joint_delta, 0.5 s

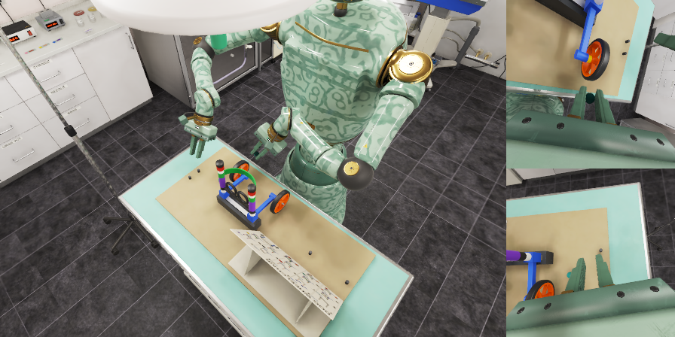R joints 52 56 -64 117 60 -79 -106, 511 -243 139, 52 9 -85, 17 -98 0, 20. L joints 70 13 -101 118 54 -88 -35, 351 -84 122, 36 -41 -84, 1 -90 44, 17. Torso joints 299. Base. Camera 878 424 958, -44 -44 -78, -69 73 -2

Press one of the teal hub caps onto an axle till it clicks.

R479402477503437490558480 L462797553611365841407483 B500500500
